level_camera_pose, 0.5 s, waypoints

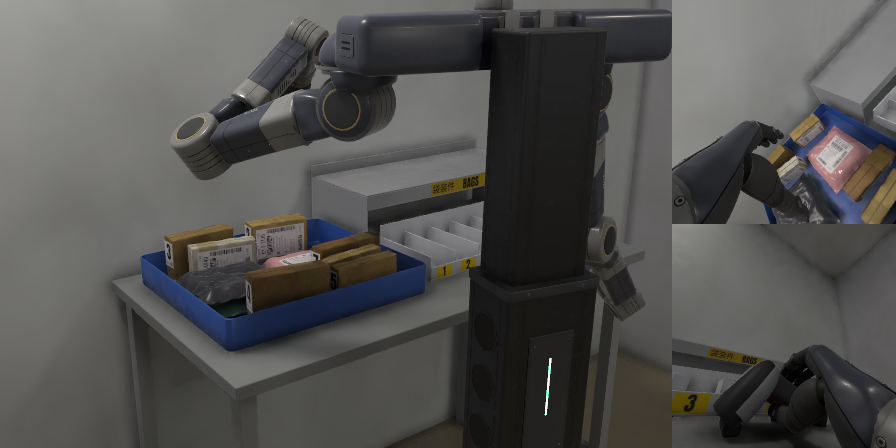R 523 612 1743, -60 21 77, 20 -89 40, 37, tips 15 18 124, 21 70 125, 4 71 125, -12 70 121, -28 67 109. L -85 303 1585, 0 100 0, 36 0 -93, 96, tips 15 12 123, 21 -106 124, 4 -106 125, -13 -107 122, -28 -104 102. Base. Camera 1461, 0 30 95, 100 1 0
R631653686440521577520411540037t500500500i500500500m500500500r500500500l500500500 L479576646500600500536500407096t500500500i500500500m500500500r500500500l500500500 B500500500

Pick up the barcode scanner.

R631637688436524573517412543023t502528493i500484495m501492498r500496499
